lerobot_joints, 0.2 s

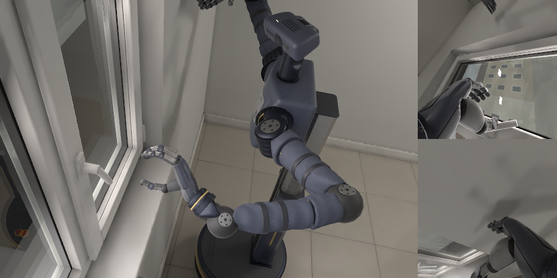R joints 133 51 -55 117 -77 86 -42, 342 -88 1652, 25 90 -35, 90 -35 -26, 96, tips 15 -12 123, 21 106 124, 4 106 125, -13 107 122, -28 104 102. L joints 66 128 -68 106 37 49 20, 392 535 1492, 99 4 -13, -11 77 -63, 48, tips 15 -15 124, 21 -78 125, 4 -78 125, -12 -79 122, -28 -81 109. Torso joints 885. Camera 219 1069 2176, 5 -70 -71, -98 -17 10
{"right_j1.pos": 132.5, "right_j2.pos": 51.2, "right_j3.pos": -55.4, "right_j4.pos": 116.7, "right_j5.pos": -76.5, "right_j6.pos": 86.0, "right_j7.pos": -42.3, "right_grip.pos": 100, "right_thumb_x.pos": 14.9, "right_thumb_y.pos": -12.0, "right_thumb_z.pos": 123.1, "right_index_x.pos": 21.1, "right_index_y.pos": 105.6, "right_index_z.pos": 124.2, "right_middle_x.pos": 3.9, "right_middle_y.pos": 106.3, "right_middle_z.pos": 125.3, "right_ring_x.pos": -12.6, "right_ring_y.pos": 106.7, "right_ring_z.pos": 121.6, "right_little_x.pos": -28.1, "right_little_y.pos": 104.3, "right_little_z.pos": 102.2, "left_j1.pos": 66.4, "left_j2.pos": 127.5, "left_j3.pos": -68.5, "left_j4.pos": 106.0, "left_j5.pos": 37.5, "left_j6.pos": 48.6, "left_j7.pos": 20.0, "left_grip.pos": 50, "left_thumb_x.pos": 15.0, "left_thumb_y.pos": -15.4, "left_thumb_z.pos": 124.3, "left_index_x.pos": 21.0, "left_index_y.pos": -78.1, "left_index_z.pos": 125.4, "left_middle_x.pos": 4.1, "left_middle_y.pos": -78.4, "left_middle_z.pos": 125.1, "left_ring_x.pos": -12.5, "left_ring_y.pos": -79.3, "left_ring_z.pos": 121.6, "left_little_x.pos": -27.7, "left_little_y.pos": -80.5, "left_little_z.pos": 109.1, "t1.pos": 884.7}

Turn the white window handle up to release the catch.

{"right_j1.pos": 132.5, "right_j2.pos": 51.3, "right_j3.pos": -55.4, "right_j4.pos": 116.6, "right_j5.pos": -76.5, "right_j6.pos": 86.0, "right_j7.pos": -42.3, "right_grip.pos": 100, "right_thumb_x.pos": 14.9, "right_thumb_y.pos": -12.0, "right_thumb_z.pos": 123.1, "right_index_x.pos": 21.1, "right_index_y.pos": 105.6, "right_index_z.pos": 124.3, "right_middle_x.pos": 3.9, "right_middle_y.pos": 106.3, "right_middle_z.pos": 125.3, "right_ring_x.pos": -12.6, "right_ring_y.pos": 106.7, "right_ring_z.pos": 121.6, "right_little_x.pos": -28.1, "right_little_y.pos": 104.3, "right_little_z.pos": 102.2, "left_j1.pos": 63.1, "left_j2.pos": 124.1, "left_j3.pos": -67.2, "left_j4.pos": 99.9, "left_j5.pos": 30.6, "left_j6.pos": 54.7, "left_j7.pos": 18.0, "left_grip.pos": 50, "left_thumb_x.pos": 15.2, "left_thumb_y.pos": -15.6, "left_thumb_z.pos": 124.3, "left_index_x.pos": 21.0, "left_index_y.pos": -78.2, "left_index_z.pos": 125.4, "left_middle_x.pos": 4.1, "left_middle_y.pos": -79.1, "left_middle_z.pos": 125.1, "left_ring_x.pos": -12.5, "left_ring_y.pos": -79.1, "left_ring_z.pos": 121.6, "left_little_x.pos": -27.7, "left_little_y.pos": -80.6, "left_little_z.pos": 109.0, "t1.pos": 884.7}
